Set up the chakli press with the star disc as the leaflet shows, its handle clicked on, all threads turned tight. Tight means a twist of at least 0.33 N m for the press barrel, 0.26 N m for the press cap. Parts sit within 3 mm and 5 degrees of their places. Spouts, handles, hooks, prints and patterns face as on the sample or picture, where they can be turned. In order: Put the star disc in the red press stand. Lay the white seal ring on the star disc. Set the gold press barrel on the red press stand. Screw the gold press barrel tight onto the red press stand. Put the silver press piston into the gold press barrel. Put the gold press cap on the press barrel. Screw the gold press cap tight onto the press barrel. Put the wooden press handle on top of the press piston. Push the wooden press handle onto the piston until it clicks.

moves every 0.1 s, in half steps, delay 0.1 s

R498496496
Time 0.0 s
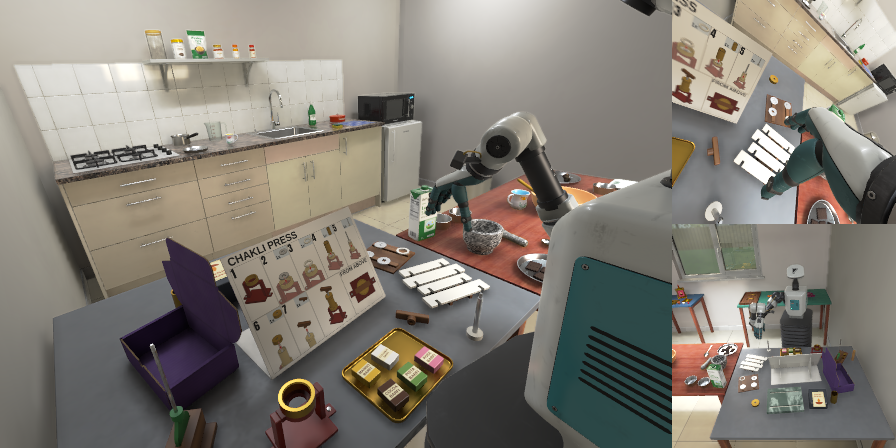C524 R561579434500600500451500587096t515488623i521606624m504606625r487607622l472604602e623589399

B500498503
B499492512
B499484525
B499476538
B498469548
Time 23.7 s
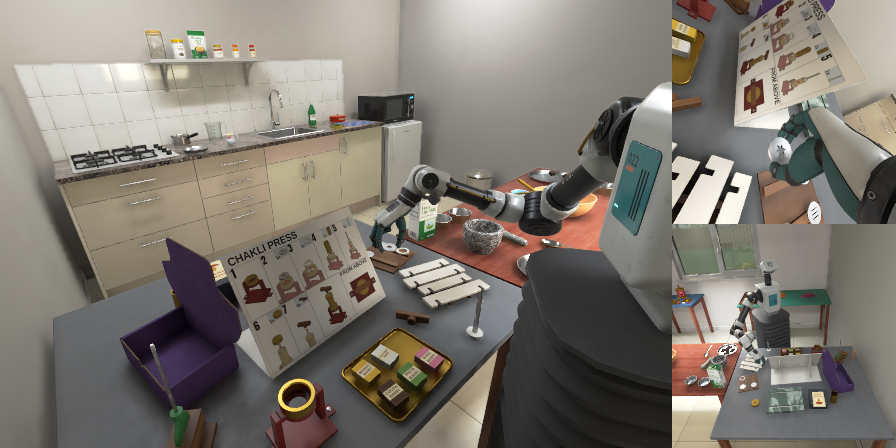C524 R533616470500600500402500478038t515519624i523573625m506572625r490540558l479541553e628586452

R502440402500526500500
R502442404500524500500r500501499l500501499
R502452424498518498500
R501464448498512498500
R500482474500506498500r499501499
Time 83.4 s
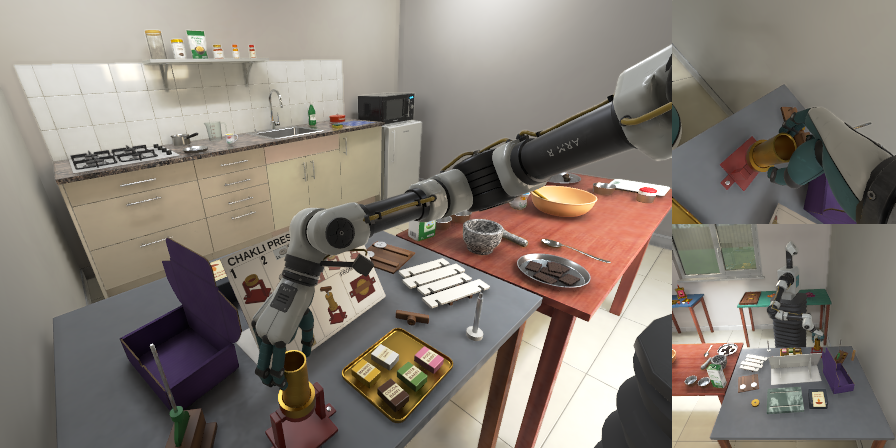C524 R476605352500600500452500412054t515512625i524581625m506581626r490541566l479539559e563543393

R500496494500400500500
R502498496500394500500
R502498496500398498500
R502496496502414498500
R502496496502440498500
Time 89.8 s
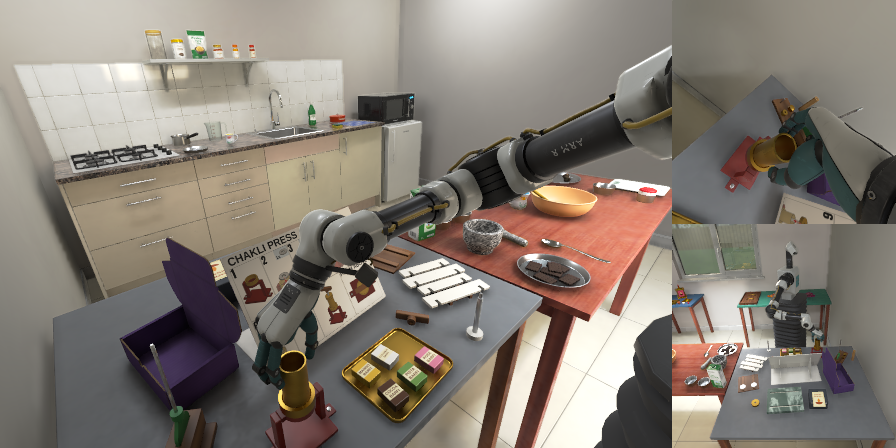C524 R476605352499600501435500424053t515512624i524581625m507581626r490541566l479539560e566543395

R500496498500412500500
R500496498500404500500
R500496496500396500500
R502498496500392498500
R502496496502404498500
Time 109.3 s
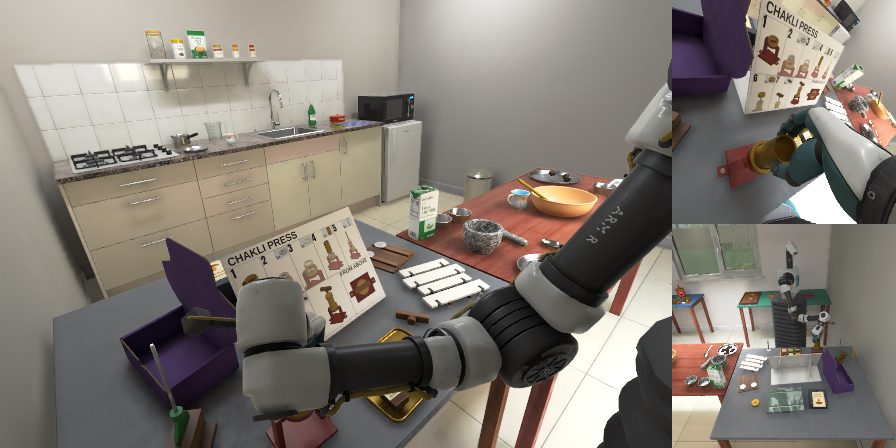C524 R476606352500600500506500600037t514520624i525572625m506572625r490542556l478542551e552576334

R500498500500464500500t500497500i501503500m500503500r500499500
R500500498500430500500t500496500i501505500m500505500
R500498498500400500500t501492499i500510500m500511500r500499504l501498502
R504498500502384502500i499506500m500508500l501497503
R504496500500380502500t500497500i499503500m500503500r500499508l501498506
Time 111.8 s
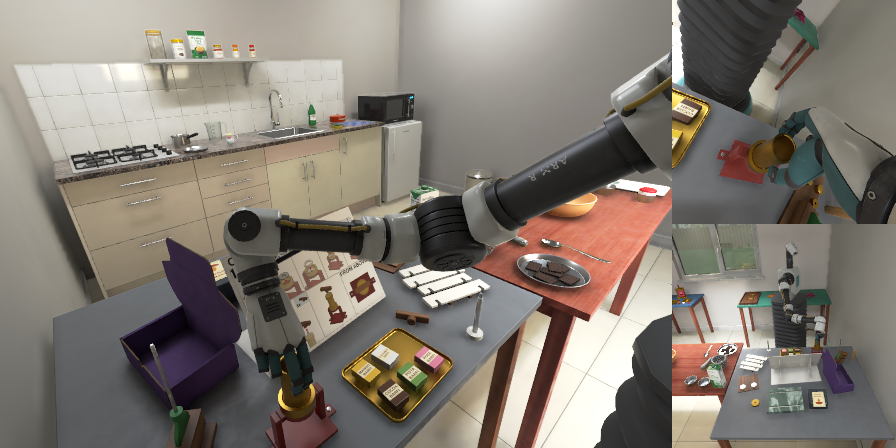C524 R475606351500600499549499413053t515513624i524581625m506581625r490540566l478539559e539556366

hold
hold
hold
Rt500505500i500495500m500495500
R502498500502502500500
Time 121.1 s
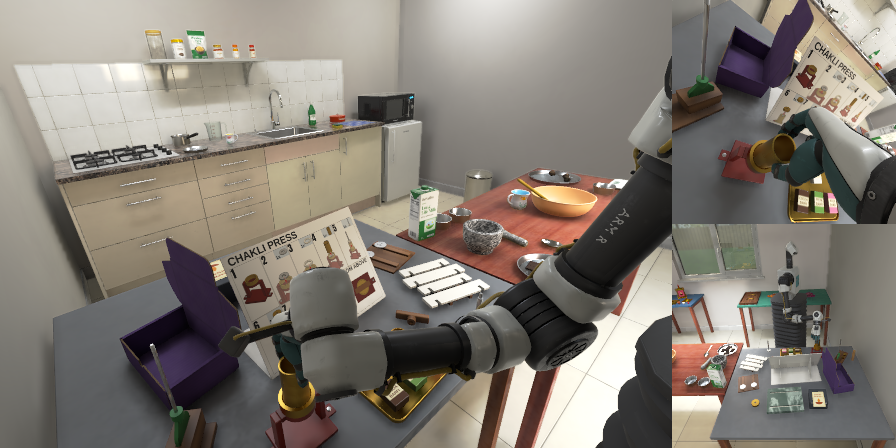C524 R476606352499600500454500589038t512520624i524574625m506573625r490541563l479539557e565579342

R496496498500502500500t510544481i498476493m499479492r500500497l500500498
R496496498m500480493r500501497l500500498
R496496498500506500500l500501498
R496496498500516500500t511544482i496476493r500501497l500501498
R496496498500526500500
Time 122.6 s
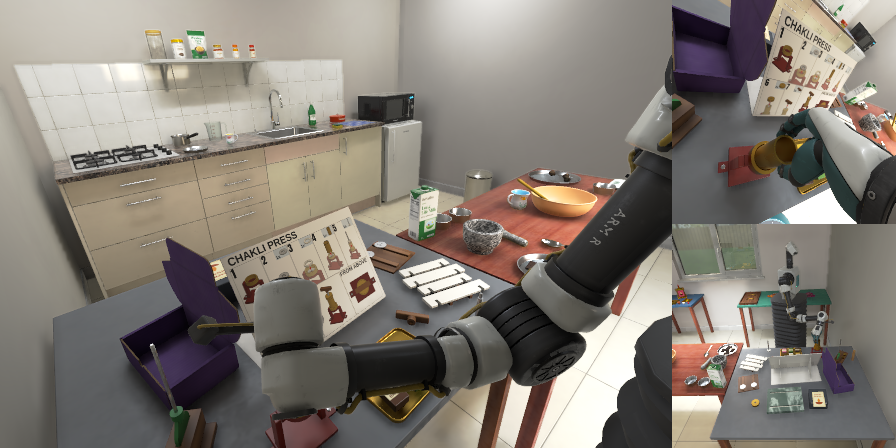C524 R475607352499600500489500599034t502522623i525571625m507573625r490543556l478542551e556577336

hold
R504496500
Rt527545480i495477493m498477491
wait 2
Rt516524495i497488497m498488496
Rt500501500i501500500m500499500
Rt500498500i501502500m500502500
Rt501496500i501505500m500504500
Rt506489500i499511500m500510500r500499502l500499501
Rt511488501i499512500m500510500r500499504l500500503
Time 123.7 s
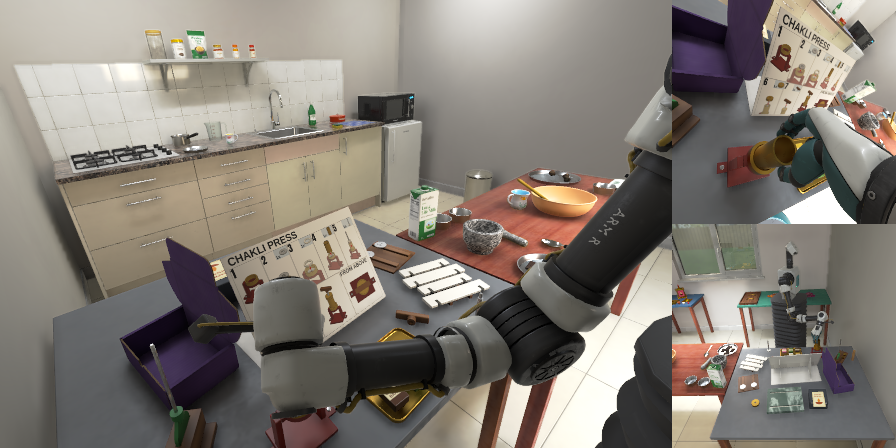C524 R476606352499600500491500600041t502518623i526574625m507576625r490543556l478542551e556577336

Rt510494501i499505500m499504500l500499503
Rt508500501i499500500r500499507l501498506
R500488498500496500500t504503501r500499505
R502470498500488500500r500499505l500500503
R508450502502480502500t501502500m500499500l500500502
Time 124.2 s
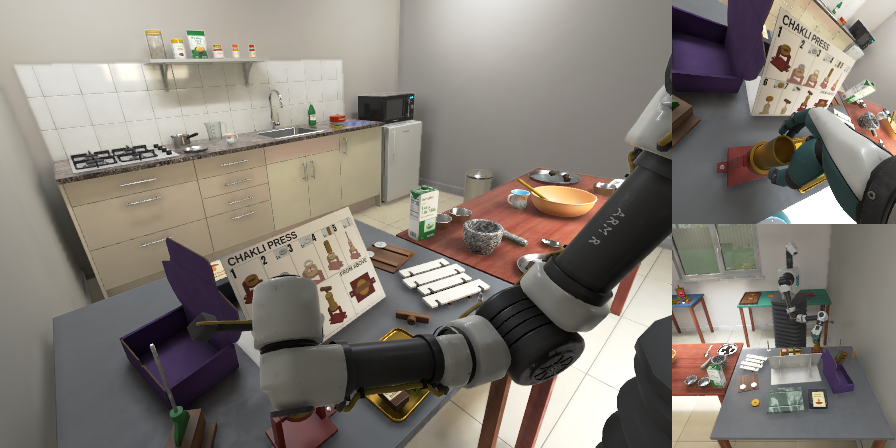C524 R475605352499600500490500599055t514511624i524581626m506581625r490541564l479539558e556577336

R517432509506476508500t501501500
R533426520513482519500
R552426533520496531500
R560434537522506537500
R556440537522508535500
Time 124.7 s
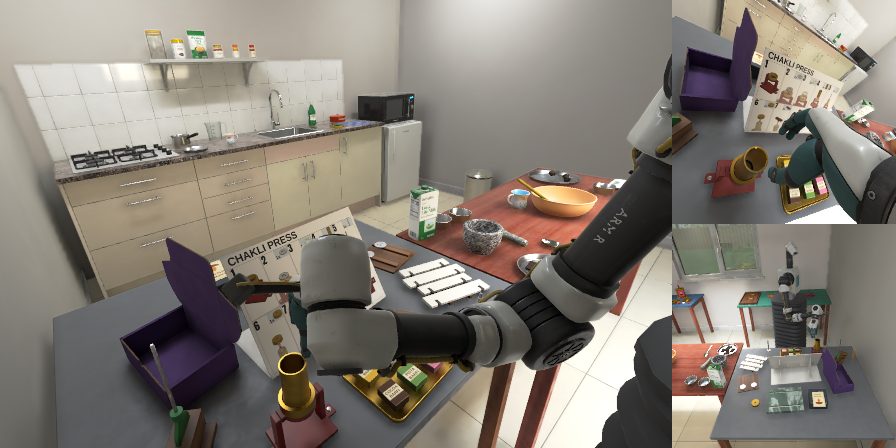C524 R482590357485598509479488597053t515513624i524581626m506581625r490540566l478539559e564579342

R542456526517506525500
R521478511
hold
R498498496500500500500
hold
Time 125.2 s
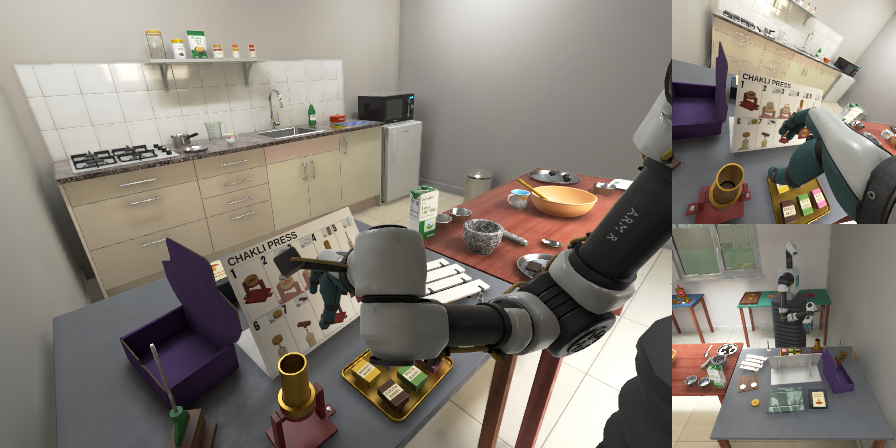C524 R488583362471594519485476596053t515513624i524581626m506581625r490540566l478539559e575579348

R500498498 B499500499
B494500491
B484501475
B472502458
B463502444
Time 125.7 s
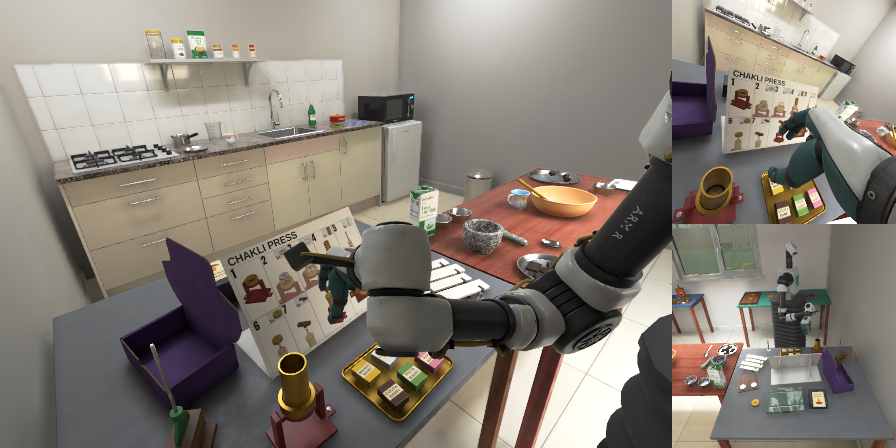C524 R494583368473594520489476596053t515513624i524581626m506581625r490540566l478539559e580579350

B457503436
B455503432
B456503434
B461503440
B469503452
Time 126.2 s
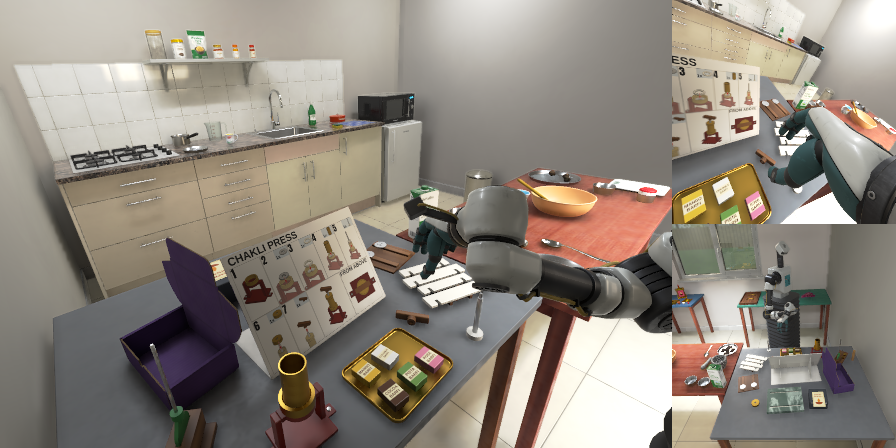C524 R541583395477594526512476596053t515513624i524581626m506581625r490540566l478539559e616579357

B481501469
B492500487
hold
hold
hold
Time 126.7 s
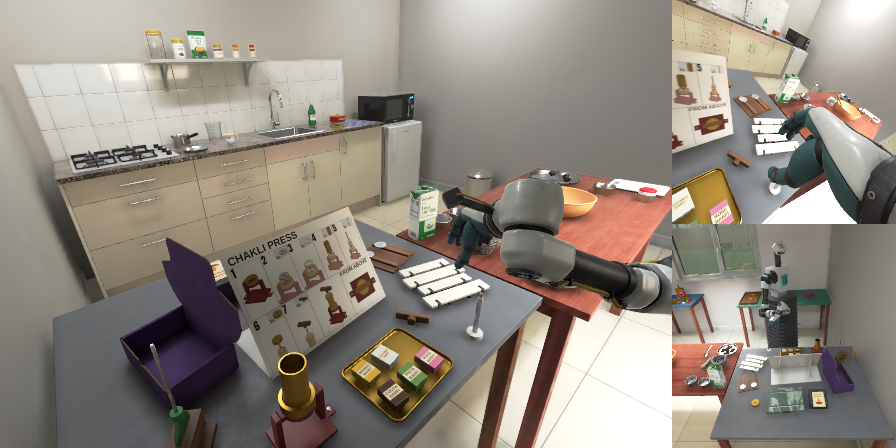C524 R556583401480594528519476595053t515513624i524581626m506581625r490540566l478539559e632579357

hold
hold
hold
hold
hold
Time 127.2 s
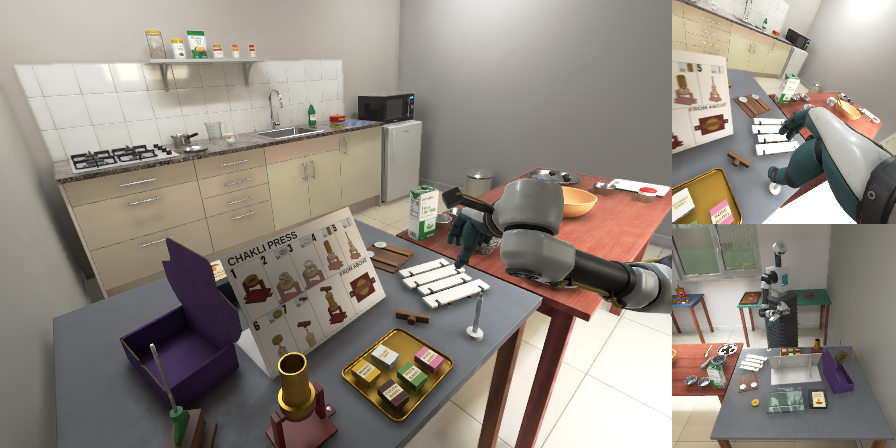C524 R556583401479594528519476595053t515513624i524581626m506581625r490540566l478539559e632579358

hold
R512514503494502496500t500505500i500495500m500495500
R529532510487504491500
R545554519481506487500i500495500m500495500
R553568523477508483500t500504500i500495500m500495500
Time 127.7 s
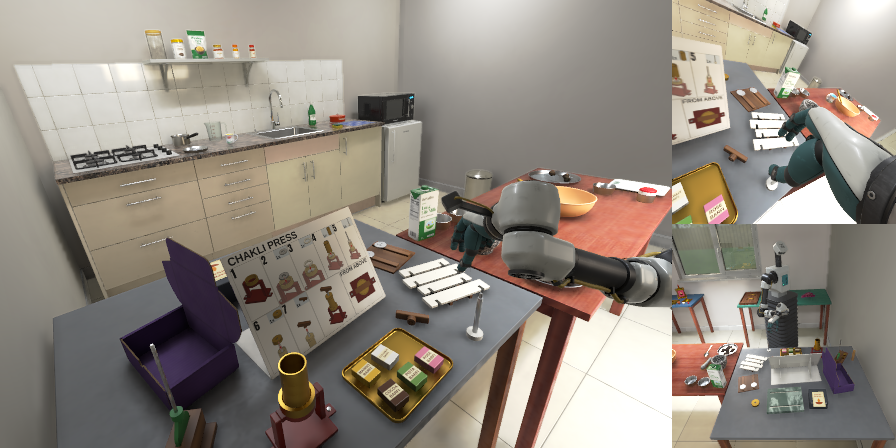C524 R559587402483596523520481596045t515516625i524577626m506576625r490540566l478539559e635578361

R558574527475510481500t500504500i500495500m500495500
R558572525473510482500t500504500
R549562521477508485500m500499500
R539548514481506487500t501510498i499494499m500495499r500500498l501500499
R522526507490504493500t500502500i500499500m501500500r500500501l501500501
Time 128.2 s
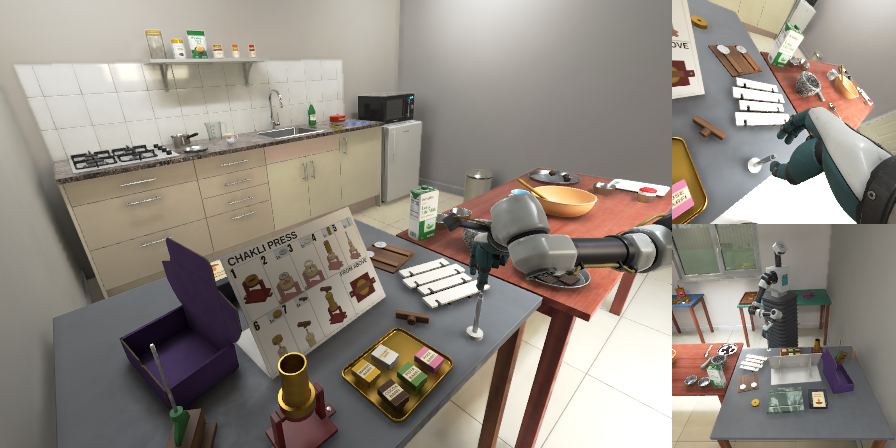C524 R573605408498600503525497597035t515521625i524571626m506571625r490540566l478539559e647569378

Ri500501500m500501500r500500501
Rr500500501
Rt500498500
hold
R498498498
hold
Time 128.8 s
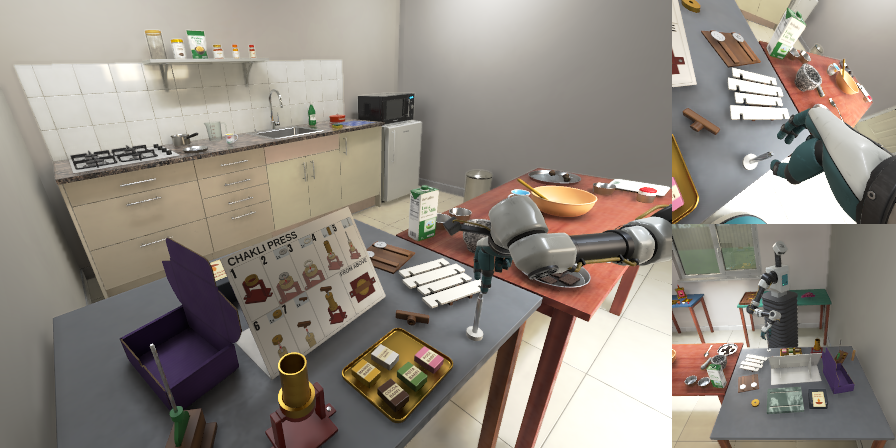C524 R576607409500600500527500596034t515522624i524571625m506572625r490540566l479539560e649566381

hold
hold
hold
R494500496
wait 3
R500508498
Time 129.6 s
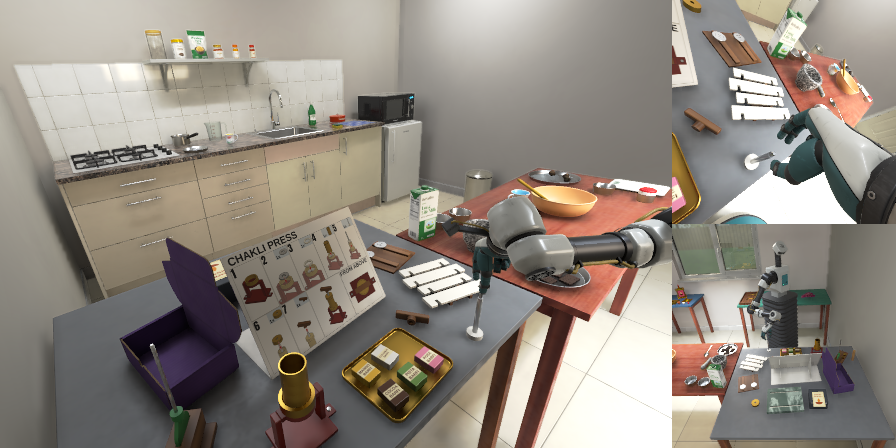C524 R575608408500600500527500596034t515522624i524571625m506572625r490540566l479539560e649567380

R500522498
R500538498
R500548498
R502544498
R502532498
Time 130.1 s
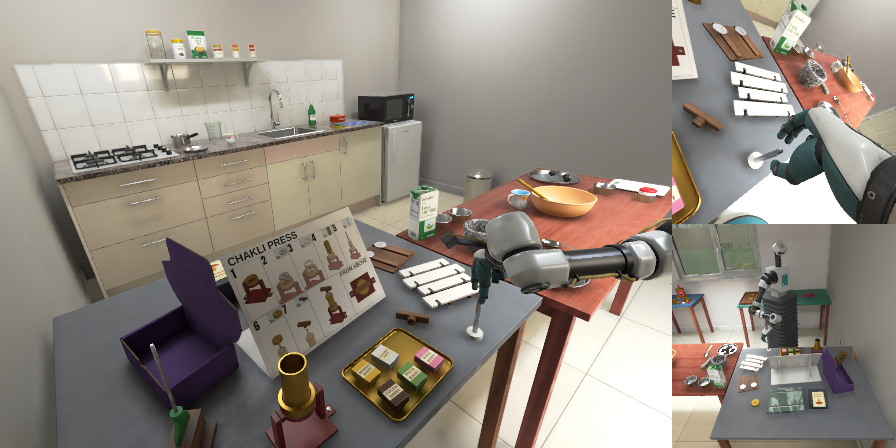C524 R575616408500600500527500596034t515522624i524571625m506572625r490540566l479539560e649570376

R500516498
hold
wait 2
R500498498t500505500i500495500m500495500
hold
Ri500495500
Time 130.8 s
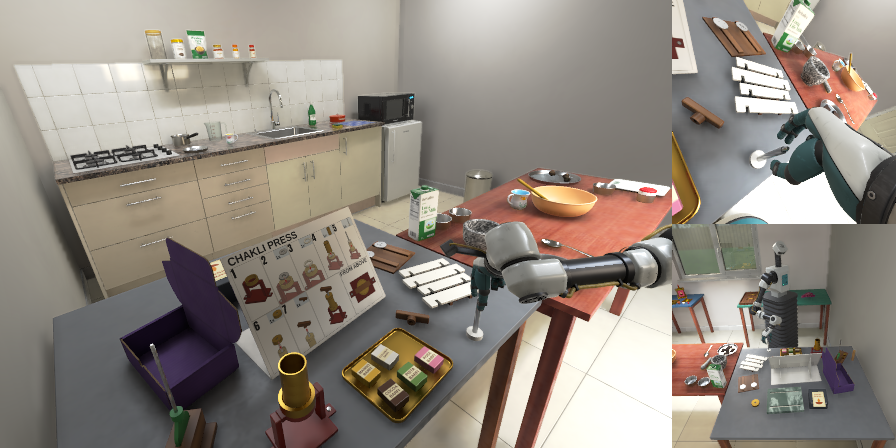C524 R575619408500600500527500596033t515523624i524571625m506571625r490540566l479539560e649571373

Rt500504500i500495500m500495500
Rt500503500i500495500m500495500
Rt500504500i500495500
Rt500504500i500494500m500495500
Rt500504500i500494500m500495500
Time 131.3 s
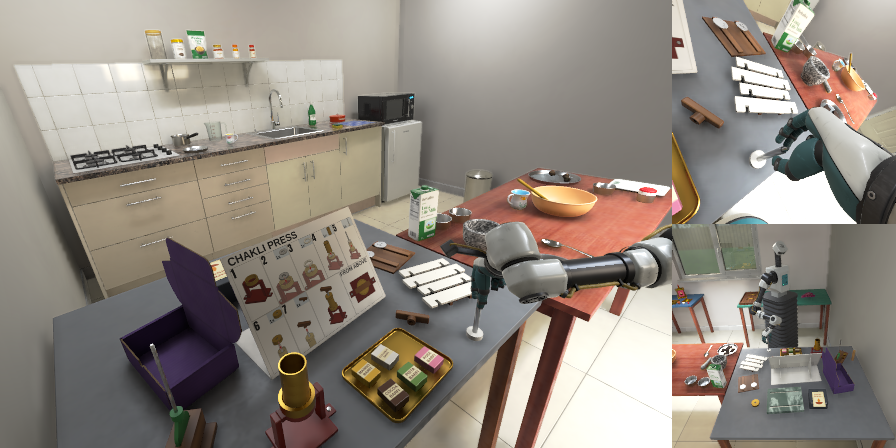C524 R575619408500600500527500596018t515530624i524562626m506563625r490540566l479539560e649571373

Rt500504500i500494500m500495500
Rt500504500i500494500m500495500
Rt500504500i500494500m500495500
Rt500504500i500495500m500495500
Rt500502499i499498499m500499499
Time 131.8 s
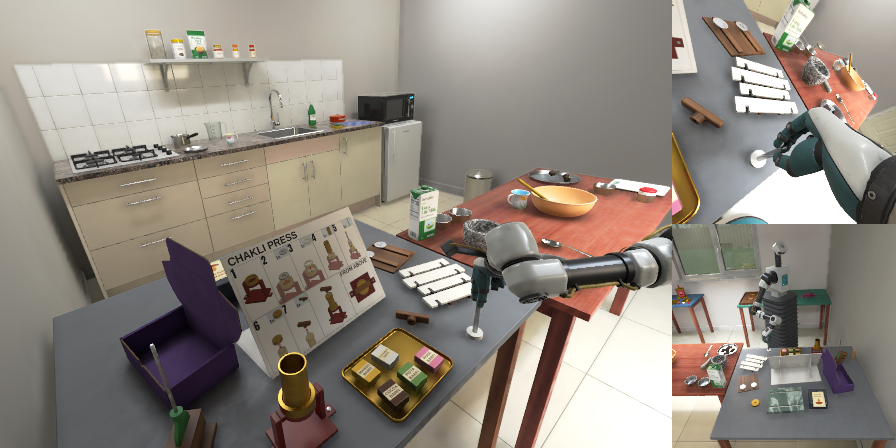C524 R575619408500600500527500596006t515534625i524554626m506556626r490540566l479539560e649571373

Rt500507498i499497498m500498498r500500498l500500498
R498486498r500500497
R498462498i499497499m500497499l500500497
R494434496500498500500r500500497
R488414493500492500500t501505499r500500497l500500498
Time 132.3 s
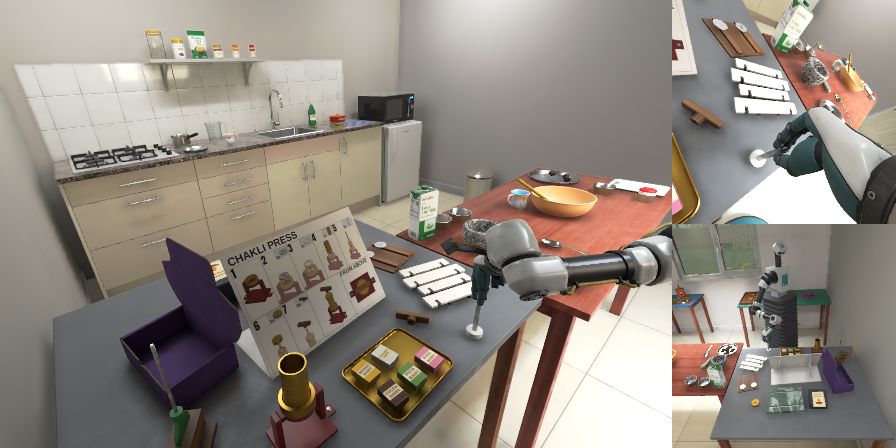C524 R575617408500600500527500596004t515536624i524553626m506556625r490540564l479540558e649571375

R467416480500480500500i499496499l500500498
R436434462500462500500t501506498m500496498r500501498l500501498
R411452445500450500500t501508498r500501498l500501498
R400462440500442500500l500501498
R396462440500442500500r499501498
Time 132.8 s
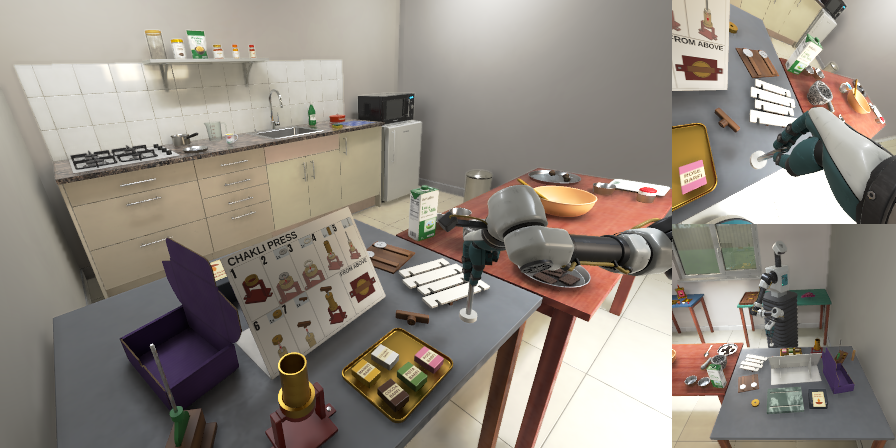C524 R565600403500600500505500600003t515536624i524553626m506556625r490541560l479540555e642572374

R398460442500444500500
R401456446500450502500
R401452446500456502500
R403446448500462500500
R405442449500466500500
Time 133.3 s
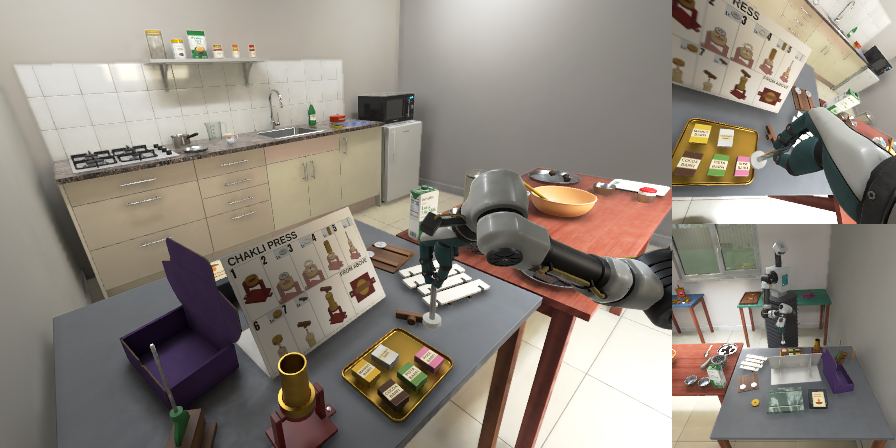C524 R540591389500600499461500592003t515536625i524553626m507556625r490542559l478541553e621579356

R405440451500470500500
R405440451498472500500
R405444449498472500500
R405452447500470500500
R402462442500468500500
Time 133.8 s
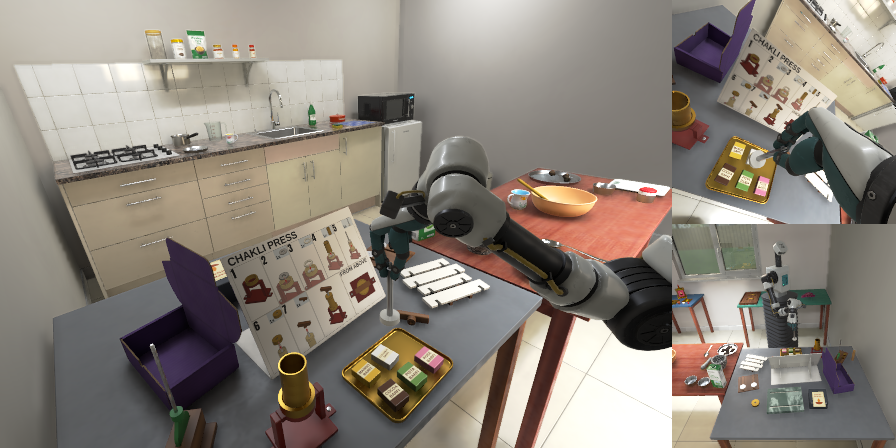C524 R516577377501600499439502579003t515536625i524553626m507556625r490542559l478541553e596573344

R404472437500468500500
R404480435500468502500
R402488434500466502500
R404492433500468504500
R412492437500470504500
